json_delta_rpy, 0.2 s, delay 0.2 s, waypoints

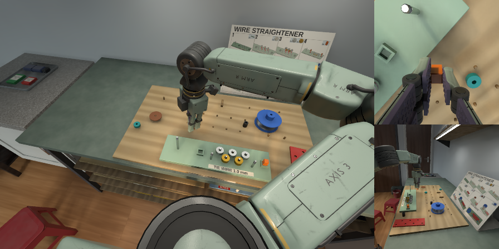R 604 78 856, 1 0 -100, 76 65 1, 14. Base. Camera 231 16 1316, 62 13 -77, 21 -98 0

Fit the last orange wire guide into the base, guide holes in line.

{"arm": {"position": {"x": -64.2, "y": -41.8, "z": -13.0}, "rotation": {"roll": -0.2, "pitch": 0.5, "yaw": 38.7}, "grip": 0.08}, "base": {"forward": 0.1, "left": 0.4, "turn_left": 0.0}}
